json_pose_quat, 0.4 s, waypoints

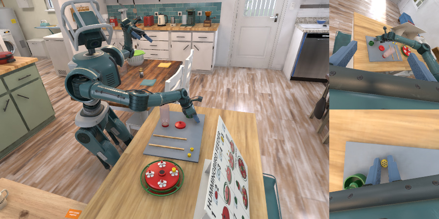R 631 -85 27, 49 7 -87, 14 -99 0, 16. L 293 244 439, 71 -59 -38, -49 -80 34, 110. Base. Camera 542 -1076 718, -9 84 -53, 100 8 -4
{"right": {"position": [0.631, -0.085, 0.027], "rotation": [0.016, -0.965, -0.069, -0.253], "gripper": 0.016}, "left": {"position": [0.293, 0.244, 0.439], "rotation": [0.285, 0.821, -0.132, 0.476], "gripper": 0.110}, "base": [0.000, 0.000, 0.000]}

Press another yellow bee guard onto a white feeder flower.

{"right": {"position": [0.630, -0.086, 0.041], "gripper": 0.000}}
